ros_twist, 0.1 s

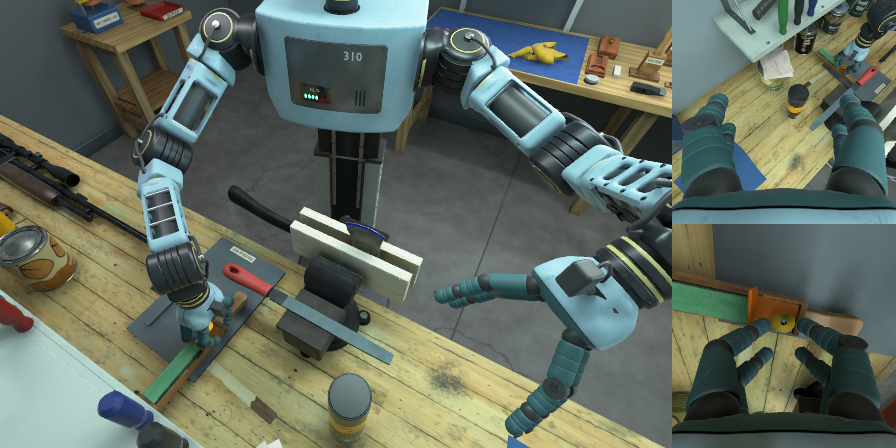R 541 -165 64, 0 0 -100, -99 12 0, 26, tips 19 -21 131, 19 21 131, -19 21 131, -19 -21 131. L 623 264 388, 36 -65 -67, -87 -49 0, 112, tips 19 66 131, 19 -66 131, -19 -66 131, -19 66 131. Base. Camera 782 142 753, -62 -13 -77, -20 98 0

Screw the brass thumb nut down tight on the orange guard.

right_twist: {linear: {x: -0.031, y: -0.012, z: -0.007}, angular: {x: -0.01, y: 0.00, z: 2.10}}
right_gripper: {position: 0.027}
right_thumb: {thumb_x: 0.000, thumb_y: 0.000, thumb_z: 0.000}
right_index: {index_x: 0.000, index_y: 0.000, index_z: 0.000}
right_middle: {middle_x: 0.000, middle_y: 0.000, middle_z: 0.000}
right_ring: {ring_x: 0.000, ring_y: 0.000, ring_z: 0.000}
left_twist: {linear: {x: 0.000, y: 0.000, z: 0.000}, angular: {x: 0.00, y: 0.00, z: 0.00}}
left_gripper: {position: 0.112}
left_thumb: {thumb_x: 0.000, thumb_y: 0.000, thumb_z: 0.000}
left_index: {index_x: 0.000, index_y: 0.000, index_z: 0.000}
left_middle: {middle_x: 0.000, middle_y: 0.000, middle_z: 0.000}
left_ring: {ring_x: 0.000, ring_y: 0.000, ring_z: 0.000}
cmd_vel: {linear: {x: 0.000, y: 0.000}, angular: {z: 0.00}}
